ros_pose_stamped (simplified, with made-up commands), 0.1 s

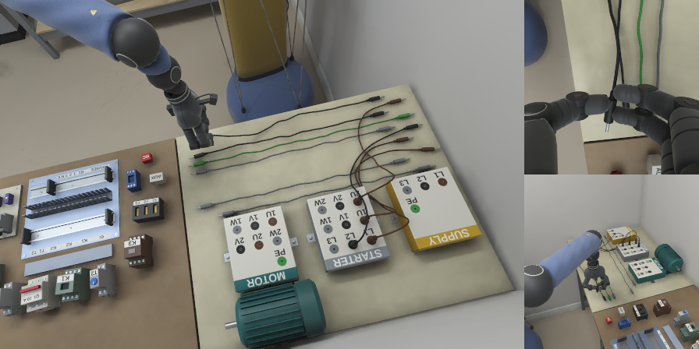R 683 -372 62, 9 9 -99, 97 -23 6, 3, tips 0 -14 158, 15 11 159, -15 12 160. Camera 1202 -291 846, -40 4 -92, 31 95 -9
pose: {position: {x: 0.6830, y: -0.3723, z: 0.0618}, orientation: {x: -0.781, y: -0.622, z: -0.064, w: 0.009}}
gripper: {position: 0.0029}
thumb: {thumb_x: 0.0000, thumb_y: -0.0136, thumb_z: 0.1577}
index: {index_x: 0.0152, index_y: 0.0113, index_z: 0.1593}
middle: {middle_x: -0.0152, middle_y: 0.0121, middle_z: 0.1595}

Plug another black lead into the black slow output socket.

pose: {position: {x: 0.7235, y: -0.3417, z: 0.0937}, orientation: {x: -0.800, y: -0.581, z: -0.144, w: 0.028}}
gripper: {position: 0.0000}
thumb: {thumb_x: 0.0000, thumb_y: 0.0044, thumb_z: 0.1467}
index: {index_x: 0.0152, index_y: -0.0037, index_z: 0.1513}
middle: {middle_x: -0.0152, middle_y: -0.0033, middle_z: 0.1515}
